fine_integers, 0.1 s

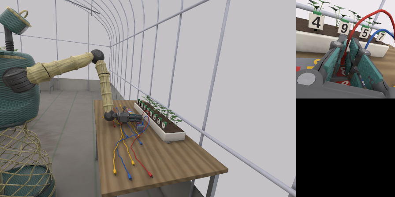R 730 -620 73, 73 -69 -1, -69 -73 0, 10. Base. Camera -39 -1442 498, 70 68 -23, 71 -69 10
72977,-62036,7250,17868,-7130,17743,986,0,0,0

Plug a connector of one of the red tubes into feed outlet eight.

72998,-62075,7595,17789,-7141,17828,2406,-23,0,-2
